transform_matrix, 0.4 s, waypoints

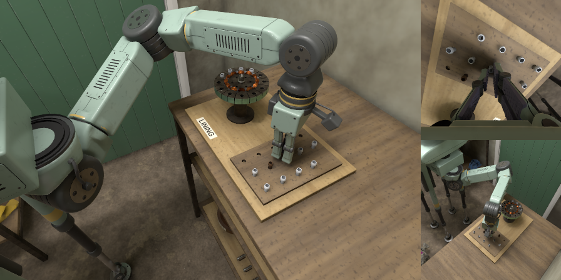R 663 -142 54, 0 0 -100, -91 -41 0, 10. Base. Camera 354 -401 501, 30 62 -73, 87 -49 -6
matrix: 0.411 -0.912 0.001 0.663 -0.912 -0.411 -0.002 -0.142 0.002 0.000 -1.000 0.054; gripper: 0.010
base: 0.000 0.000 0.000

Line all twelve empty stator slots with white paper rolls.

matrix: 0.411 -0.912 0.001 0.663 -0.912 -0.411 -0.002 -0.141 0.002 0.000 -1.000 0.066; gripper: 0.007
